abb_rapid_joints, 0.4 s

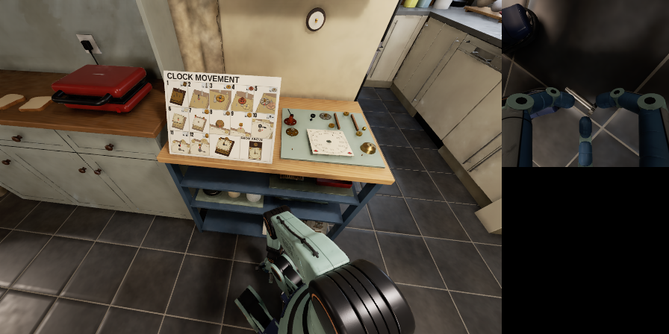R joints 21 114 57 43 19 -17, 180 -89 100, -22 24 -95, 65 -69 -32, 32, tips 0 -24 132, 21 12 133, -21 12 132. Torso joints 91. Base. Camera 59 160 1335, 51 -42 -75, -64 -77 0
MoveAbsJ [20.9,114.1,56.9,42.5,19.0,-17.1], vmax, fine, tool0;
g_MoveTo 32.1;
Set_thumb [0.0,-24.3,132.4];
Set_index [20.7,11.9,132.6];
Set_middle [-20.7,12.2,132.3];
Set_torso [91.4];
Set_base [0.0,0.0,0.0];

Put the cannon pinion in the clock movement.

MoveAbsJ [20.8,114.3,57.3,43.7,19.9,-17.3], vmax, fine, tool0;
g_MoveTo 32.5;
Set_thumb [0.0,-24.4,132.3];
Set_index [21.0,11.6,132.4];
Set_middle [-20.9,12.4,132.4];
